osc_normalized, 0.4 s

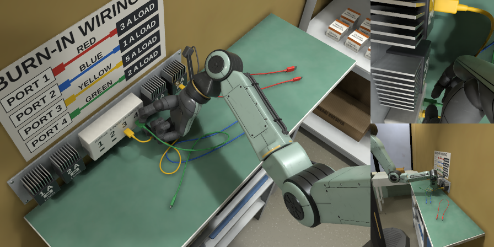R 430 -480 83, 98 11 -14, -15 8 -99, 5, tips 22 39 129, 24 74 130, 8 52 87, -13 49 78. Base. Camera 443 101 928, -12 -55 -82, -98 21 0

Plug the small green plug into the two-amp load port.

[-0.032, 0.004, -0.001, 0.000, 0.000, 0.000, 0.87, 0.000, 0.008, -0.001, 0.000, -0.008, 0.002, 0.000, 0.001, 0.006, 0.000, 0.000, 0.000, 0.000, 0.000, 0.000]
